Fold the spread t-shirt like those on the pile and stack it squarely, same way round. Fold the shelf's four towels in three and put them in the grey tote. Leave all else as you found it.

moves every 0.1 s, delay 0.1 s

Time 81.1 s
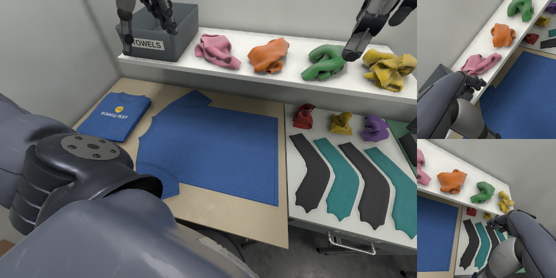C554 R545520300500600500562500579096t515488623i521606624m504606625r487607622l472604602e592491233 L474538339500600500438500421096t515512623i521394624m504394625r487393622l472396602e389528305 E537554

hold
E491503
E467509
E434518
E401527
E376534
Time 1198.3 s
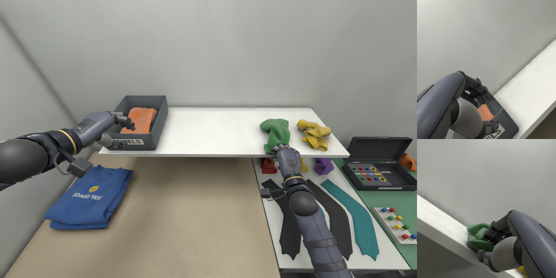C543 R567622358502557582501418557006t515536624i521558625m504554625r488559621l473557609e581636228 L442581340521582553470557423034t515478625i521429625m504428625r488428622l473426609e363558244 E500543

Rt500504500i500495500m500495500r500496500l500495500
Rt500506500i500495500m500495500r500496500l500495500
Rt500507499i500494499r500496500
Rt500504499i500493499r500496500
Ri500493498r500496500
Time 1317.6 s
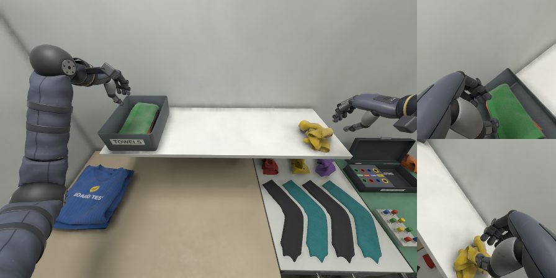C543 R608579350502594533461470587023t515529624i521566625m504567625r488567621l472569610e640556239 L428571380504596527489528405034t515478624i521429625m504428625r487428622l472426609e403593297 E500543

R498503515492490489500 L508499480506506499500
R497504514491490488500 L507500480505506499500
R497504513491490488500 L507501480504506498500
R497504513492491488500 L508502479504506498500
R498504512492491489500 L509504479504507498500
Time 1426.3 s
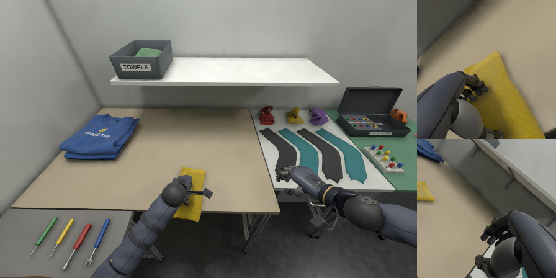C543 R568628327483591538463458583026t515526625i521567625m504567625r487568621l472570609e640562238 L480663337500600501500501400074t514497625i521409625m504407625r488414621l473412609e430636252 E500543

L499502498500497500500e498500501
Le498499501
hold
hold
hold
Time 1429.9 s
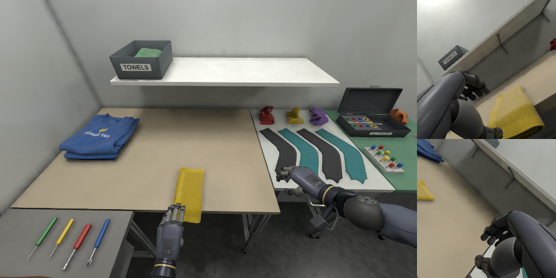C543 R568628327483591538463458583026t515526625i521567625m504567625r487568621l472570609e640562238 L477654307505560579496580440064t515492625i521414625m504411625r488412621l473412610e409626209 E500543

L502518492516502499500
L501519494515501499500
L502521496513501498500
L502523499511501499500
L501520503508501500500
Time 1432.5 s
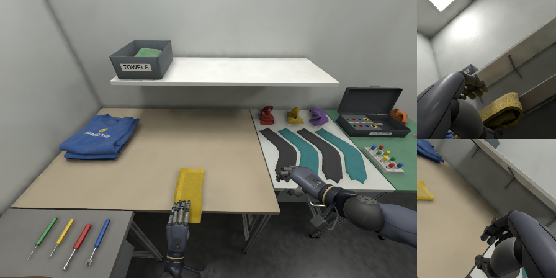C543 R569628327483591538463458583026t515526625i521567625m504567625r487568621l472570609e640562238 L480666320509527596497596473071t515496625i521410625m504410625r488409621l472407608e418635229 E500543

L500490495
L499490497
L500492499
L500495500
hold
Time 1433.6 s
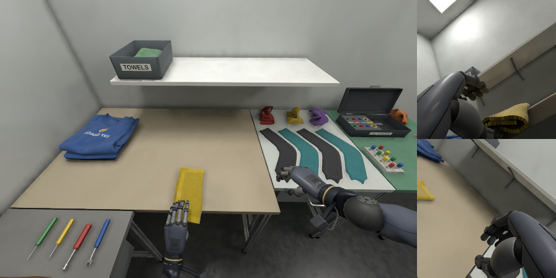C543 R569628327483591538463458583026t515526625i521567625m504567625r487568621l472570609e640562238 L480660318509527596497596473067t515495625i521413625m504412625r488412621l472412609e415634227 E500543

L500503499t500496500i500505500m500505500r500505500l500506500
L500503500t500496500i500505500m500505500r500505500l500505500e504501498
L500503500t500496500i500505500m500505500r500505500l500506500
L500503499t500496500i500505500m500505500r500505500l500506500
L500502499t500496500i500505500m500505500r500505500l500505500
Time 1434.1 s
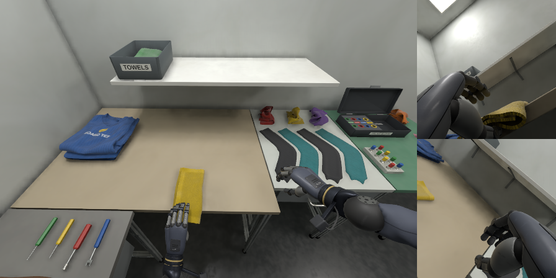C543 R569628327483591538463458583026t515526625i521567625m504567625r487568621l472570609e640562238 L480662318509527596497596473053t515489625i521422625m504421625r488420621l472423609e416634226 E500543

L500502500t500495500i500505500m500505500r500505500l500505500
L500503500t500495500i500504500m500505500r500505500l500505500
L500503499t500495500i500504500m500505500r500504500l500505500
L500503499t500495500i500504500m500505500r500504500l500505500
L500503499t500495500i500504500m500505500r500504500l500505500
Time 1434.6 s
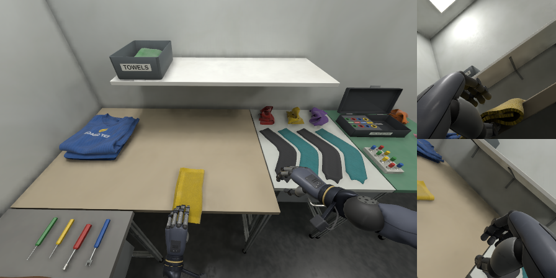C543 R569629327483591538463458583026t515526625i521567625m504567625r487568621l472570609e640562238 L480664317509527596497596473040t515483625i521428625m504428625r488427621l472431609e417634227 E500543

L500503500t500494500i500504500m500505500r500504500l500505500
L500503500t500494500i500504500m500505500r500504500l500505500
L500502499t500494500i500504500m500505500r500504500l500505500
L500502499t500494500i500504500m500505500r500504500l500505500
L500503499t500494500i500504500m500505500r500504500l500505500
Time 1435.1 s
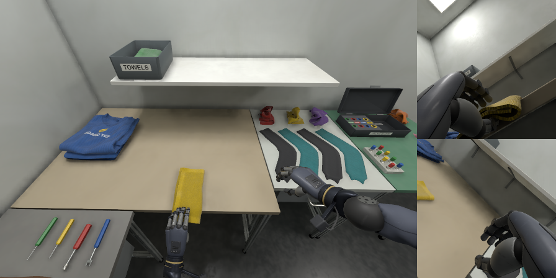C543 R568629327483591538463458583026t515526625i521567625m504567625r487568621l472570609e640562238 L480665317509527596497596473024t515474625i521435625m504436625r488434621l472439609e418634227 E500543

L500503500t500494500i500504500m500505500r500504500l500505500
L500503500t500494500i500505500m500505500r500504500l500505500
L500503499t500494500i500505500m500505500r500504500l500505500
Lt500494500i500505500m500505500r500504500l500505500
Lt500493500i500506500m500506500r500504500l501505500
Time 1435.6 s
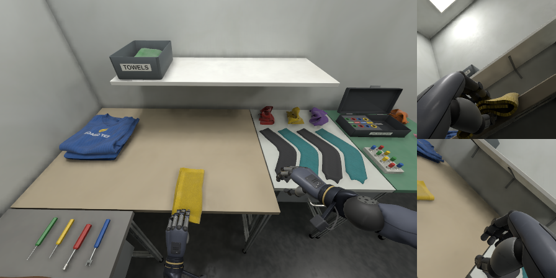C543 R568629327483591538463458583026t515526625i521567625m504567625r487568621l472570609e640562238 L480667317509527596497596473010t515467625i521441626m504442626r488440621l472446609e418635227 E500543

Lt500492499i500506500m500507499r500504500
Lt500494499i500508499m500508498r500504500
Lt500496498i500509498m500504498r500505500
Lt501487496m500506497r500508500
Lt502472490i499514494m500509495r500508500
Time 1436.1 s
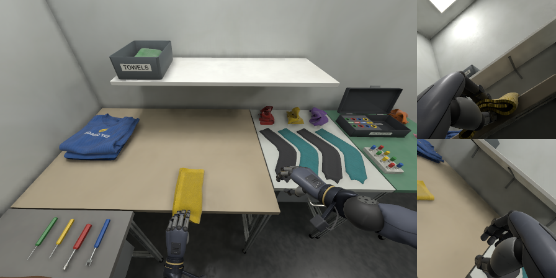C543 R569629327483591538463458583026t515526625i521567625m504567625r487568621l472570609e640562238 L480667317509527596497596473007t515467626i521444627m504444627r488445622l473451609e418635227 E500543

Lt504461483i498520491m501513494
Lt505458479i497522489m501514493
Lt505460480r501507497
hold
hold
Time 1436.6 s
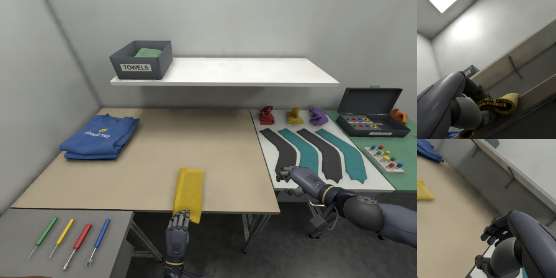C543 R568629327483591538463458583026t515526625i521567625m504567625r487568621l472570609e640562239 L480667317509527596497596474004t515463625i521444627m504445627r487450623l473451609e418635227 E500543

Lr502506497
Li496523490
hold
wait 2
L500496502t504460480r501504498
L500490502498500500500
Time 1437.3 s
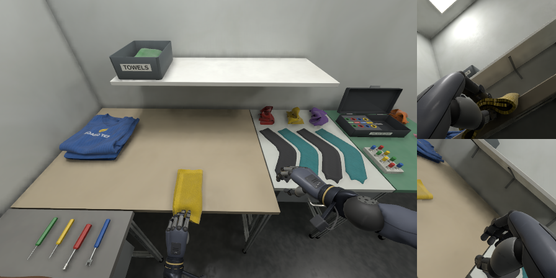C543 R568629327483591538463458583026t515526625i521567625m504567625r487568621l472570609e640562239 L480667316509527596497596474003t516463625i523444627m504445627r488453622l473451609e418635227 E500543

L500482504497500500500
L500475506497500500500
L499469508496500500500
L499466510496500500500
L499465514496499500500
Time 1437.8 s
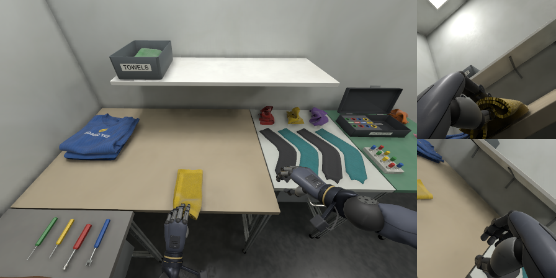C543 R569629327483591538463458583026t515526625i521567625m504567625r487568621l472570609e640562238 L480658318509531595497595469003t516463625i523444627m504445627r488455621l473451609e413633225 E500543

L499466518496499500500e500500495
L498467520496499500500
R500500500 L497468520496499500500
L497469521496499500500
L497471522496499501500
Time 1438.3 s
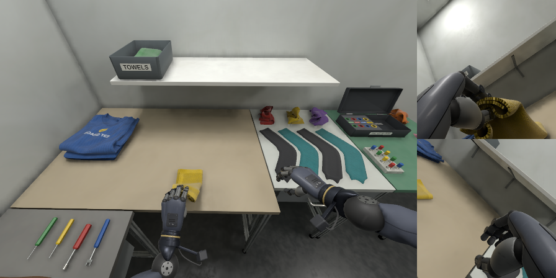C543 R568628327483591538463458583026t515526625i521567625m504567625r487568621l472570609e640562238 L479640327508539592497592461003t516463625i523444627m504446627r488455621l473451609e413632223 E500543

L497472523497498501500
L496472524497498500500
L495472525497498500500
L495473525497498500500e508504524
L495473525497498500500e503502530
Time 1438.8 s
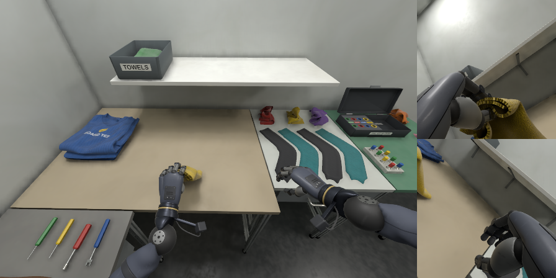C543 R568628327483591538463458583026t515526625i521567625m504567625r487568621l472570609e640562238 L477623341505546589497589454003t516463626i523444627m504446627r488455621l473451609e420635228 E500543

L494472524496498500500
L493472523496498500500
L492472522497498500500
L490472521497498500500
L489471520497498500500e492490537
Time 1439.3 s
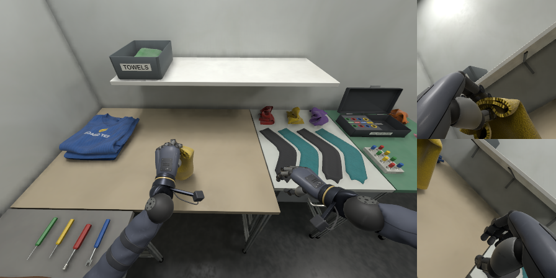C543 R568629327483591538463458583026t515526625i521567625m504567625r487568621l472570609e640562238 L474609354502551586499586449003t516463626i523445627m504446627r488455621l473451609e421635245 E500543

L489470520497499500500
L488470519496499500500
L487470519496498500500
L487470518497498500500
L486471518498498500500
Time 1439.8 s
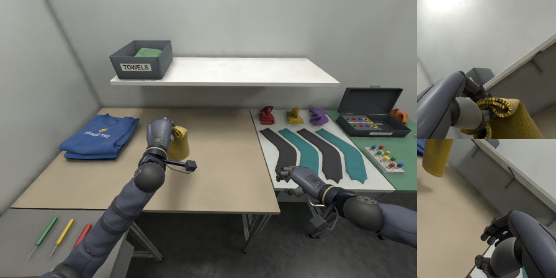C543 R569629327483591538463458583026t515526625i521567625m504567625r487568621l472570609e640562238 L468593365499557582501582443003t516463626i523445627m504446626r488455621l473451609e418629265 E500543

L486471517498498500500
L485471516
L484471516499499500500e492480525
L483471516499498500500e492479524
L483471515498498500500
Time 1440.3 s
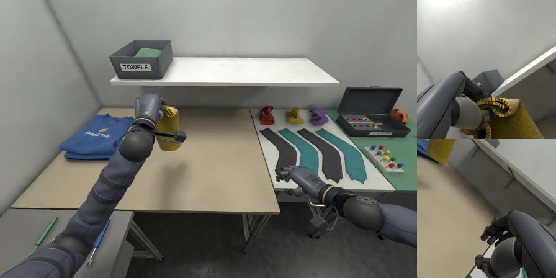C543 R568629327483591538463458583026t515526625i521567625m504567625r487568621l472570609e640562238 L460577374497560580502580440003t516463626i523445627m504446626r488455621l473451609e415620279 E500543

L483471515498498500500
L482471515
L482471515499499500500
L482471515498499500500
L482471515498499500500
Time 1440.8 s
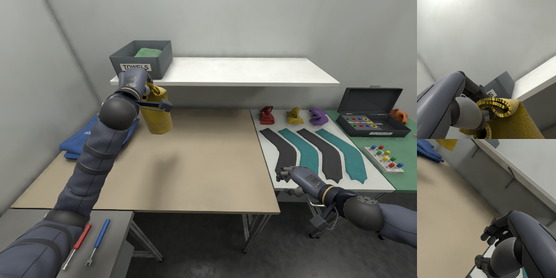C543 R568629327483591538463458583026t515526625i521567625m504567625r487568621l472570609e640562238 L451562382495562578504578438003t515463626i523445627m504446626r488455621l473451609e412609291 E500543

L482472515499499499500
L482472514499499499500
L481472514498499500500
L482474513498499500500
L485478511499499500500
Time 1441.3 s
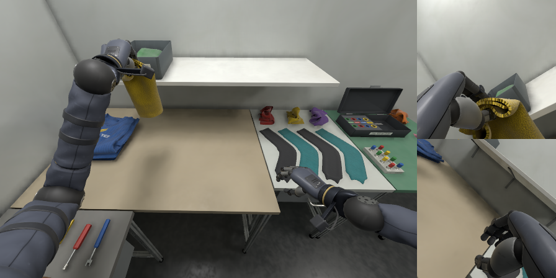C543 R568629327483591538463458583026t515526625i521567625m504567625r487568621l472570609e640562238 L441547391494565576505576435003t515464626i523445627m504446626r488455621l473451609e410596299 E500543

L489484508
L492489505
L496494502
hold
hold
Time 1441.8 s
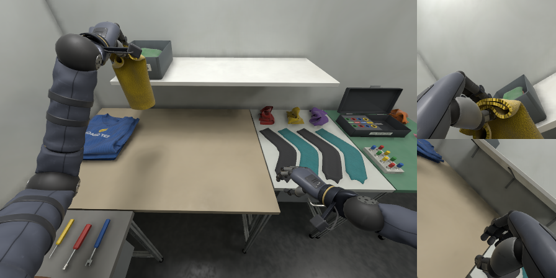C543 R568629327483591538463458583026t515526625i521567625m504567625r487568621l472570609e640562238 L435539395493566575506576435003t515464626i523445627m504446626r488455621l473451609e410589303 E500543

hold
L500500500499500500500
hold
hold
hold
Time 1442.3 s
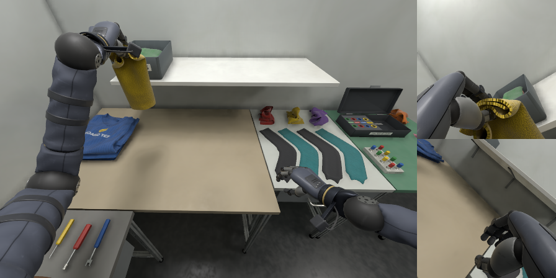C543 R568629327483591538463458583026t515526625i521567625m504567625r487568621l472570609e640562238 L435539395493566575506575434003t515464626i523445627m504446626r488455621l473451609e410589303 E500543

hold
hold
hold
hold
hold
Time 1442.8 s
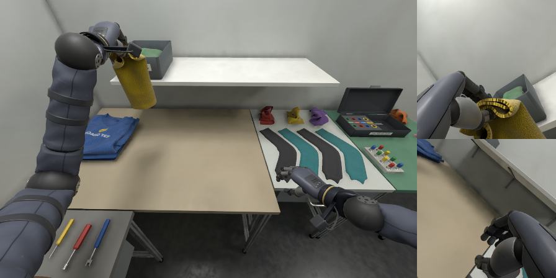C543 R568629327483591538463458583026t515526625i521567625m504567625r487568621l472570609e640562238 L435539395493566575506575434003t515464626i523445627m504446626r488455621l473451609e410589303 E500543

hold
hold
hold
hold
hold
